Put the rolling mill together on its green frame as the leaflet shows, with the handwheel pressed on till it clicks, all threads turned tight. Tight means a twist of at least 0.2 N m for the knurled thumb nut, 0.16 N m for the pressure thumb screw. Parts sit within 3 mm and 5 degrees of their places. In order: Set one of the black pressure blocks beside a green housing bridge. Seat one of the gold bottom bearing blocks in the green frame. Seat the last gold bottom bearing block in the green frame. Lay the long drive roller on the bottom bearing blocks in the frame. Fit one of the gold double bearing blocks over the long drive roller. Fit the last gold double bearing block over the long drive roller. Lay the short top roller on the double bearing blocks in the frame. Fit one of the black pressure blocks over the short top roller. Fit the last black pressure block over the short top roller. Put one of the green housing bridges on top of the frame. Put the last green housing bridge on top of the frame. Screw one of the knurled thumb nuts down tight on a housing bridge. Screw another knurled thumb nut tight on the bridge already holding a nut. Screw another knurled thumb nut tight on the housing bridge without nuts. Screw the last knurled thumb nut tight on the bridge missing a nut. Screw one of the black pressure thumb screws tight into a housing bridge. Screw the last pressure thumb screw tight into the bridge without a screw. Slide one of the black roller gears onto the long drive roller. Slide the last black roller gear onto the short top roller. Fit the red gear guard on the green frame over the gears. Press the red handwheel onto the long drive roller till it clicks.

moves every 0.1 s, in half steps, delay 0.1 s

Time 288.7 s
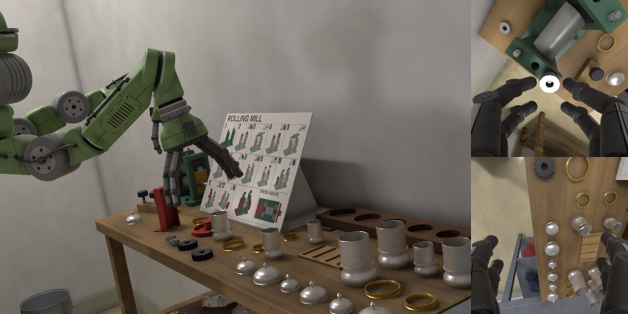C510 R475564550520598494585485551126t518426647i518574647m482574647r482426647e396538571 L436565730490599502478500402032t518524646i518476646m482476646r482524646e376517692

Re503504499 L500498486500390500500e501494506
Re503504499 L502498489500410500500e501490503
L502498494500434500500t500498500i500502500m500502500r500497500e501498503
L499500497500464500500t500496500i500504500m500504500r500495500
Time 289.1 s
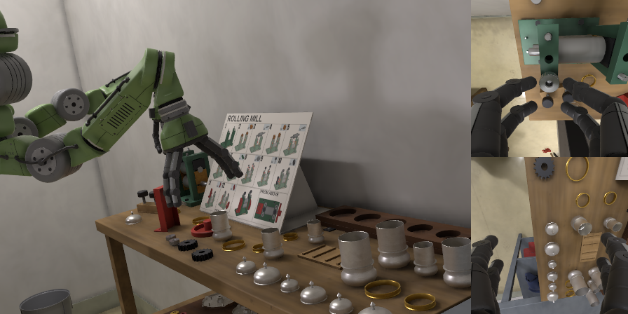C510 R475564550520598495585485551126t518426647i518574647m482574647r482426647e396538570 L436565727491599494552500415032t518524646i518476646m482476646r482524646e375516693

L497502498i500504500m500504500
L498502499t500496500i500504500m500504500r500495500
Lt500496500i500504500m500504500r500495500
L497500501500502500500t500496500i500504500m500504500r500495500
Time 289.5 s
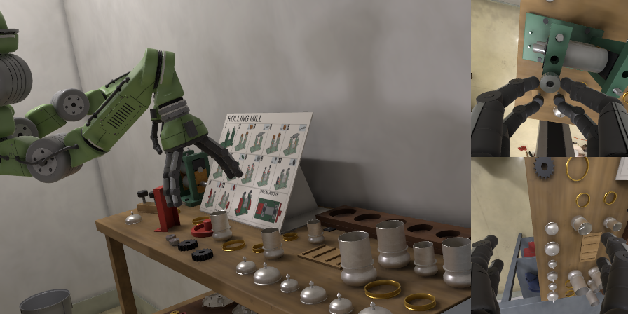C510 R475564550520598495585485551126t518426647i518574647m482574647r482426647e396539570 L436566727492599493565500424024t518520646i518480646m482480646r482519647e375516693

Lt500501500i500504500m500504500r500495500
Li500499500m500504500r500495500
L497500501500502500500m500504500r500495500
Lm500504500r500495500
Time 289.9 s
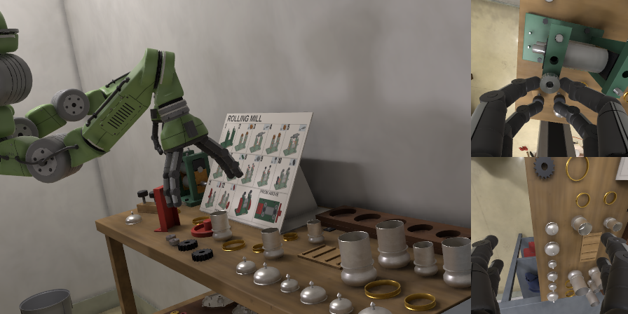C510 R475564550520598495585485551126t518426647i518574647m482574647r482426647e396539570 L437566727492599493565500424022t518519646i518482647m482484646r482513647e375516693

Lm500504500r500495500
Lm500504500r500495500
Lm500504500r500495500
L496500499501502498500m500505500
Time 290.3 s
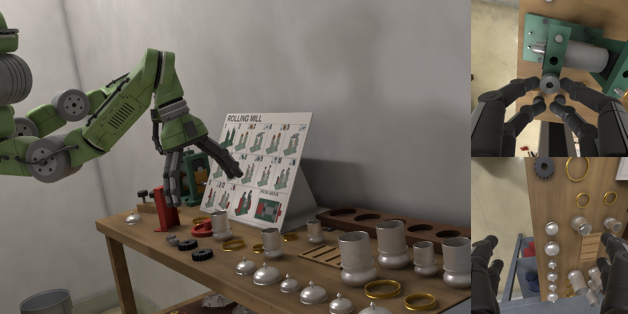C510 R475564550520598495585485551126t518426647i518574647m482574647r482426647e396539570 L437566727492599493564500423023t518520646i518480647m482489646r482507647e375516693

Lm500505500
L497498501500500500500m500505500
Lt500487495i500519492m500518490r500480489
Lt500498500i500502500m500504499r500498499
